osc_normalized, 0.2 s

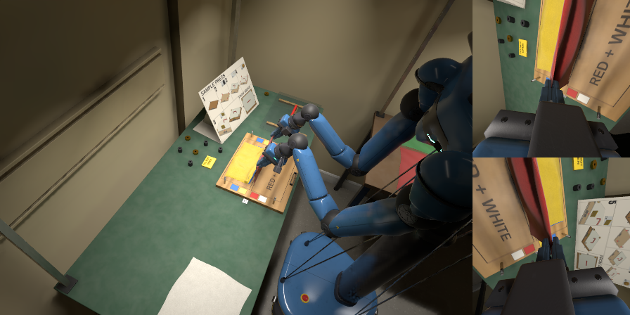R 530 -254 136, 53 0 -85, 85 -1 53, 8. L 529 -56 136, 53 0 -85, -85 0 -53, 4. Base. Camera 400 737 1069, 19 -63 -75, -92 -39 9

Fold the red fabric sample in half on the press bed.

[-0.010, 0.003, -0.057, 0.000, 0.000, 0.000, 0.88, -0.002, 0.003, -0.057, 0.000, 0.000, 0.000, 0.88, 0.000, 0.000, 0.000]
